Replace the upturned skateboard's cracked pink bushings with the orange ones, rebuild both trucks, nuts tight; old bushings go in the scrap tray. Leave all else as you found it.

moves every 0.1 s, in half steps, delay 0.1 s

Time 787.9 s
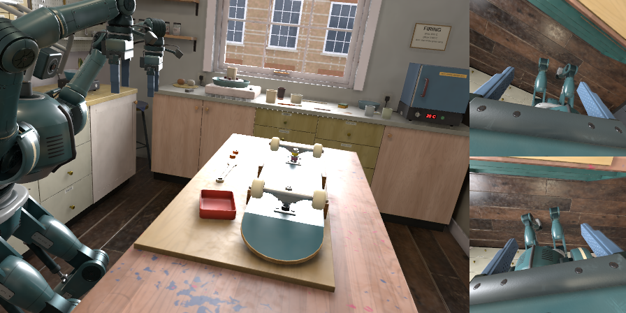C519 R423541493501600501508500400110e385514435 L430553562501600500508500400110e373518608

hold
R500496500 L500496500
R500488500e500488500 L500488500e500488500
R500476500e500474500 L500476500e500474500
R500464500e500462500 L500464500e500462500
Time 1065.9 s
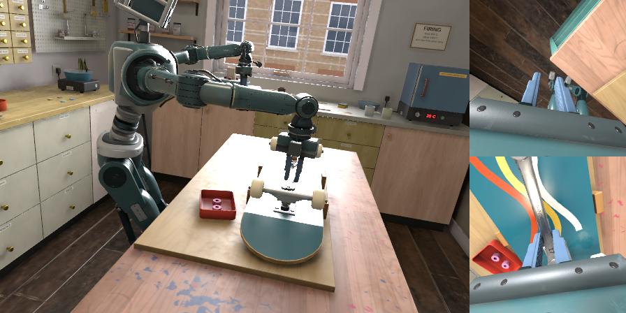C519 R548593486499600500592501462018e474535483 L513565710501600500527500404026e442528726

R519500492500532498500e513494510
R513500495e507494505
Re502494502
hold
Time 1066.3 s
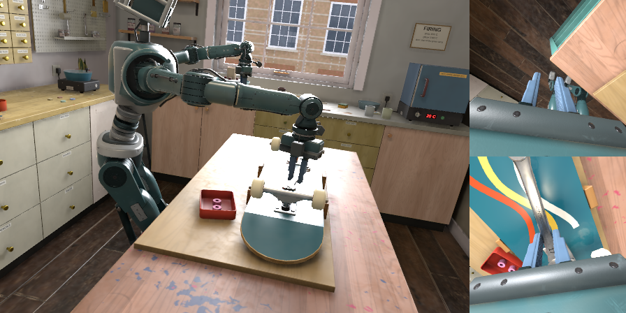C519 R550593485499600500587501451018e477534485 L513565710501600500527500404026e442528726

hold
hold
R513500491500522496500
R520500488500534496500
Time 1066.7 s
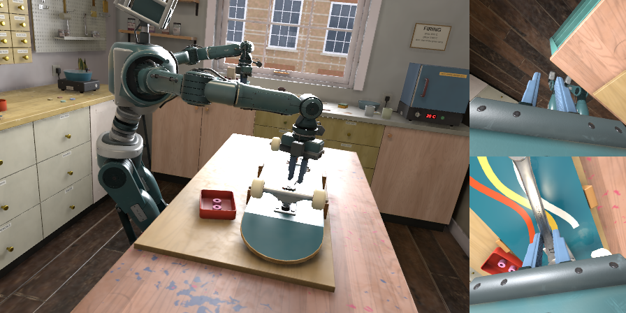C519 R550593485499600500587501450018e477534485 L513565710501600500527500404026e442529726

R522500486500540498500
R520500484500540498500
R520500484498538498500
R518500482498538496500
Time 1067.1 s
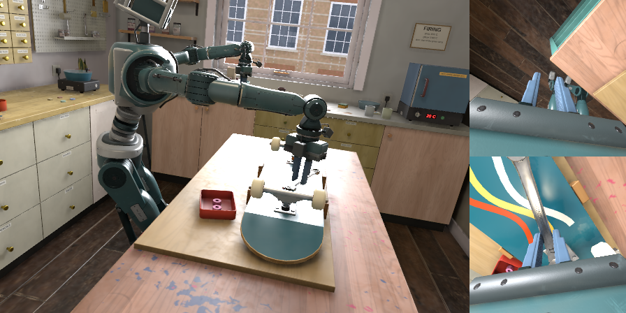C519 R553593483498600500575502434019e479534488 L513565710501600500527500404026e442529726

R516500486498530496500
hold
hold
R507500493498506496500
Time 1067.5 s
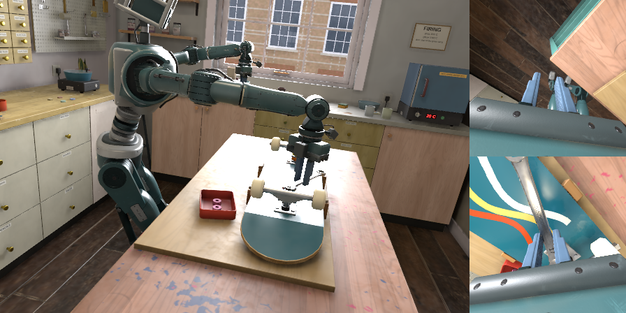C519 R554593483498600501569502428019e481534489 L513565710501600500527500404026e442529726

R504498497498496496500
R500498500498488498500
R496498502500486498500
R496498503500486498500
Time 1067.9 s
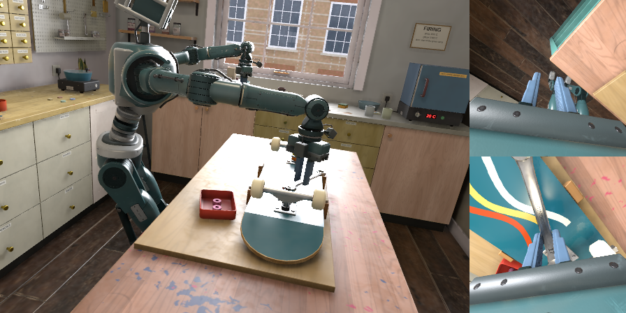C519 R554593483499600500573500432018e480534488 L513565709500600500527500404026e442529726

R497498506
R501500508500496500500
R506500515
R510498521
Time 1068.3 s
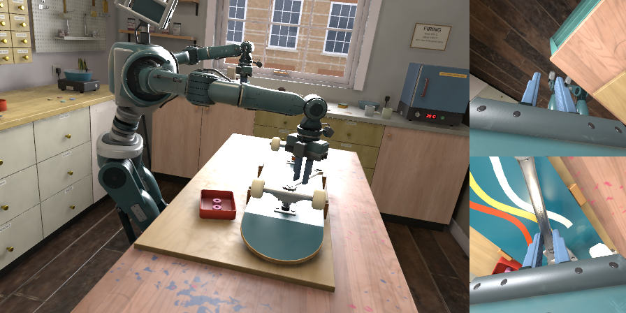C519 R554593484500600500577500436018e479534487 L513565709500600500527500404026e442529726

R511496524
R506498517
hold
R500498500
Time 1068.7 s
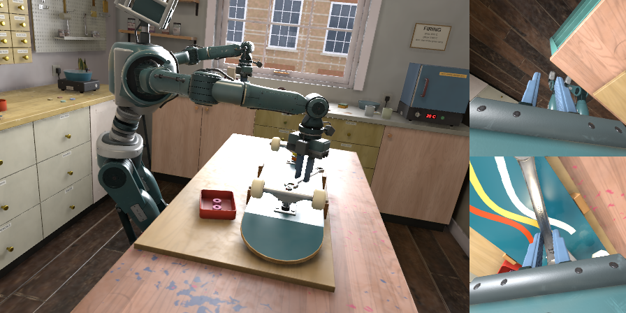C519 R556593488500600500577500436018e481533489 L513565710500600500527500404026e442529726

hold
R500494500
R500482500
R498464502500496500500
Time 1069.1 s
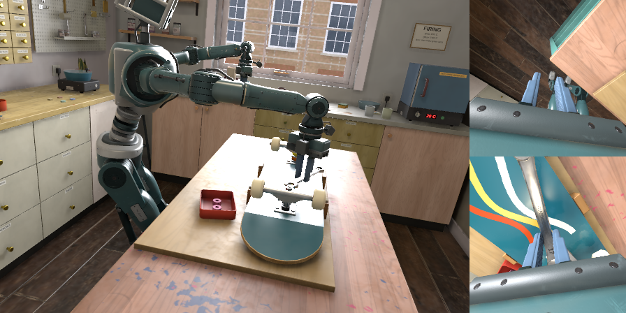C519 R556592488500600500577500436018e481533489 L513565709500600500527500404026e442529726

R493450511500478500500
R483444522500456500500
R472458535500440500500
R465476544500434500500
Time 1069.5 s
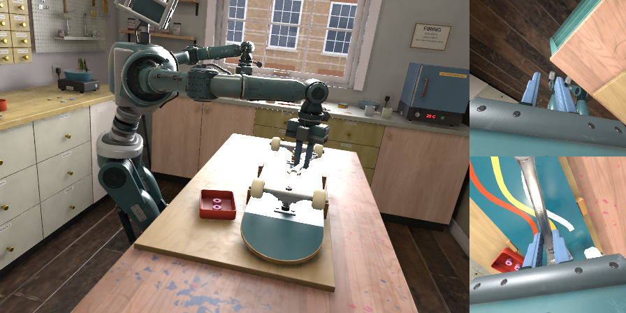C519 R554584490500600500586500450018e479531488 L513565709500600500527500404026e442529726

R462490552500430500500
R459496554500430500500
R459498556502430500500
R459498554502430500500e481496488
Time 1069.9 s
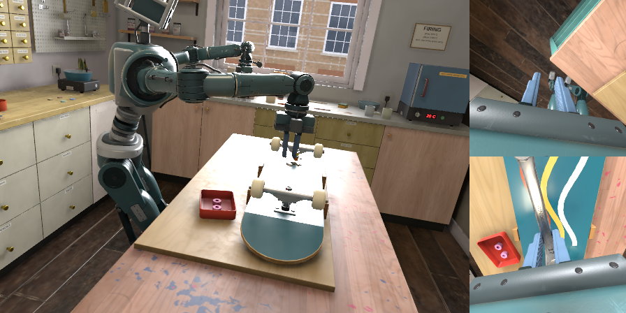C519 R545581502500600499600500504018e473531483 L513565709500600500527500404026e442529726

R459500554500430500500
R459500554500430500500
R459500554502430502500
R459498554502430502500
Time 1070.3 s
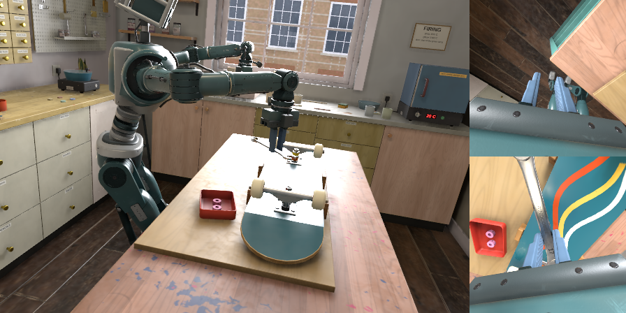C519 R536581513501600500584500554018e469531481 L513565709500600500527500404026e442528726

R459498556502430500500
R459498554500430500500
R459500554500430500500
R459500554500430502500
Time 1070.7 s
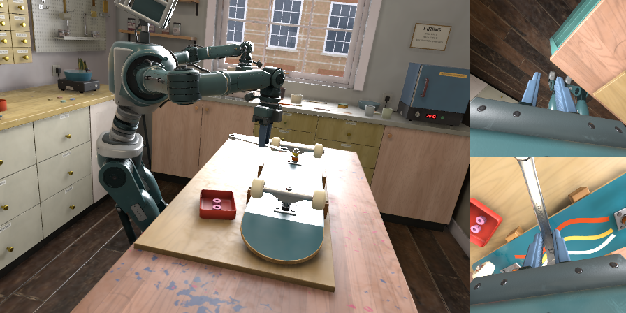C519 R527580525501600500546500589018e468532480 L513565709500600500527500404026e442528726

R459500554502430502500
R461498554502430500500e509492507
R461498554500430500500e511490507
R459498556500430500500e515492510
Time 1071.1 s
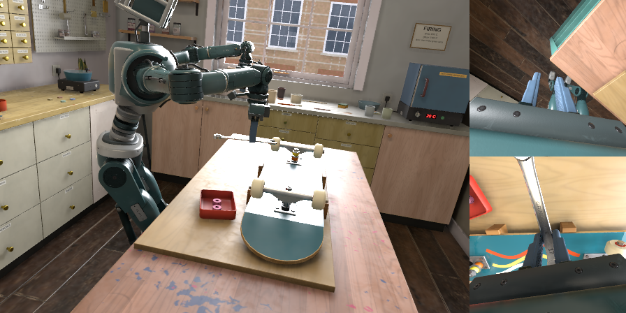C519 R519581536500600500496500600018e469532480 L513565709500600500527500404026e442528726

R459500556502430502500e517496510
R459500554502430502500e519494512
R462504552500430500500e520488515
R462510550500430500500e522490517
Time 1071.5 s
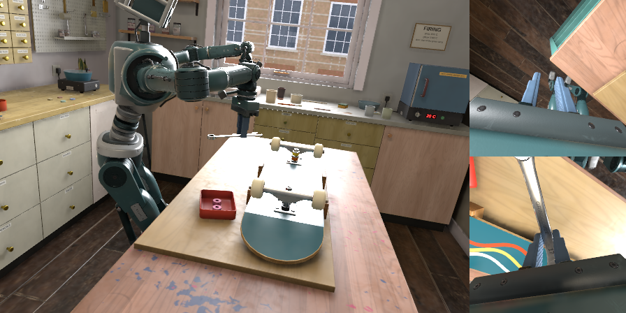C519 R510581548500600500446500584018e472530483 L513565709500600500527500404026e442528726

R467526544500430500500
R476544533502430500500
R488558519502430500500
R495566507500436502500
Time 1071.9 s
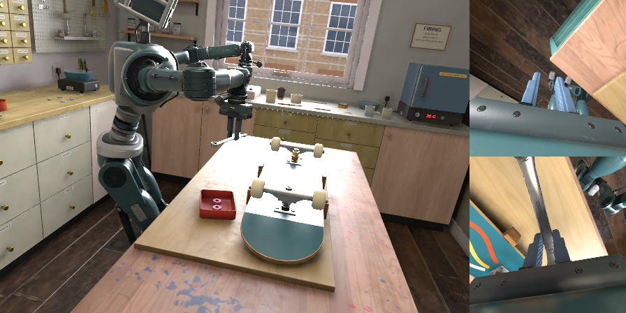C519 R504588556500600500411500546018e477530486 L513565710500600500527500404026e442528726

R498578502500460500500
R500588500500484500500
R500590498
R500582500e513520510
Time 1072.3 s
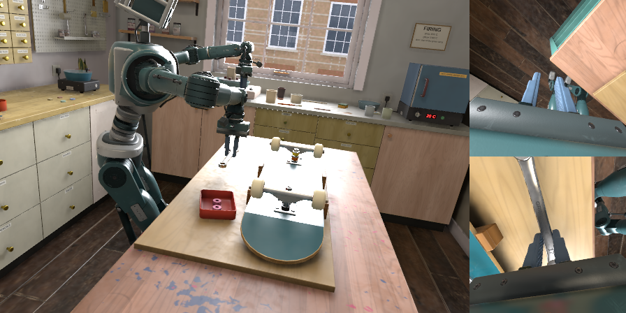C519 R503605557500600500403500522018e479536487 L513565709500600500527500404026e442528726

R500562500
R500538500
R500516500
R500504500500500500516
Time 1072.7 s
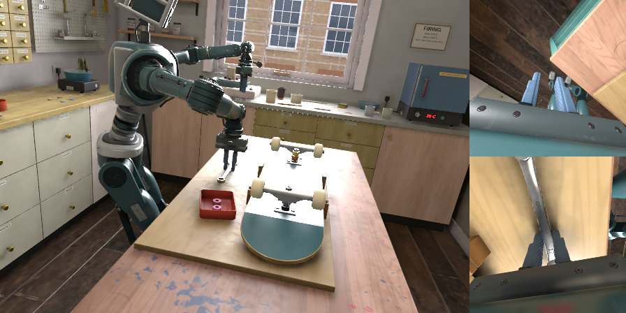C519 R503617556500600500403500523018e481539489 L513565709500600500527500404026e442528726

hold
hold
hold
hold
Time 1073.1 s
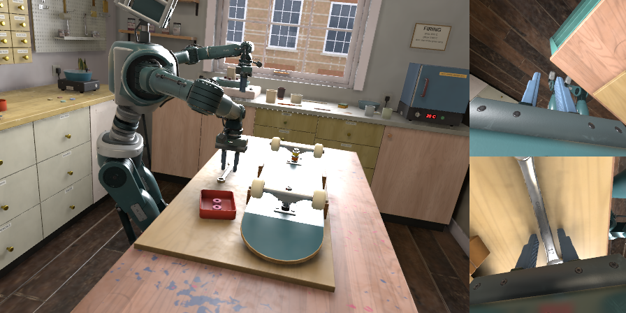C519 R503617557500600500403500523034e481540489 L513565709501600500527500404026e442528726

hold
R500488500
R500472500
R502450498
R504432498500500500526
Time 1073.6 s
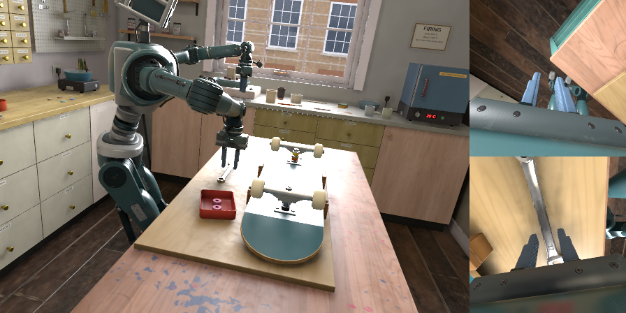C519 R503615556500600500403500523034e481539488 L513565709500600500527500404026e442528726

R510416497
R512412497
R517416496
R517426496e500472504
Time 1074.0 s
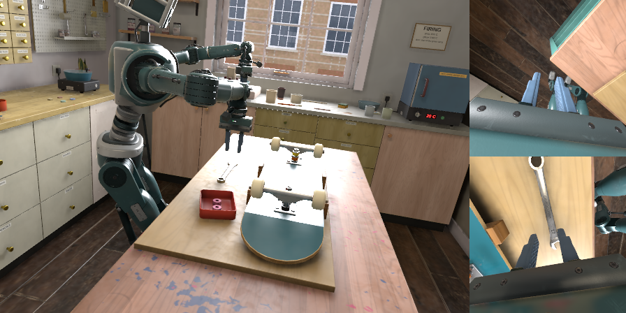C519 R506596556500600500403500523036e478534487 L513565710500600500527500404026e442528726

R514444498
R508462499
R504482498
hold
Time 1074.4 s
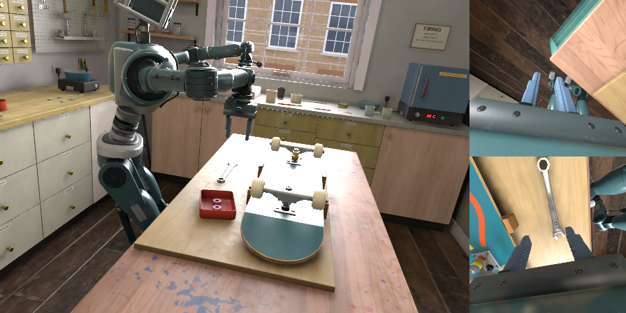C519 R508586555500600500403500523060e478530487 L513565710500600500527500404026e442528726

hold
hold
hold
hold
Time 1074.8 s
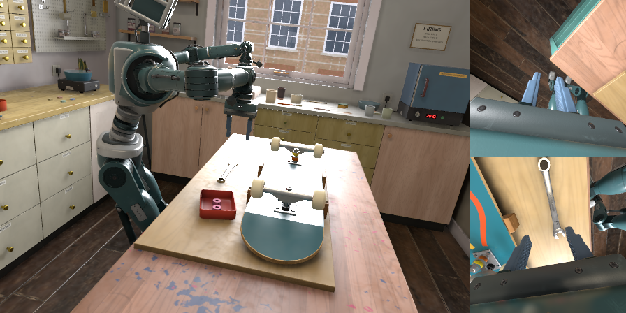C519 R508585555500600500403500523060e478530487 L513565709500600500527500404026e442528726

hold
hold
hold
hold
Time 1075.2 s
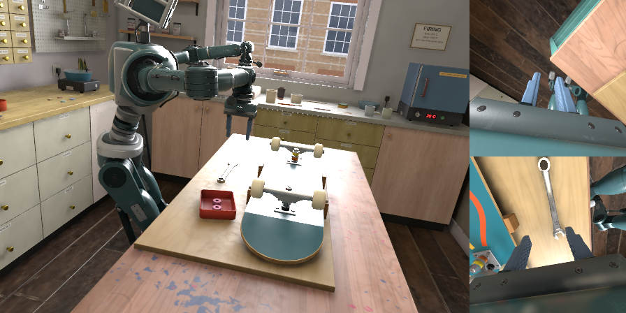C519 R508585555500600500403500523060e478530487 L513565709500600500527500404026e442528726

done
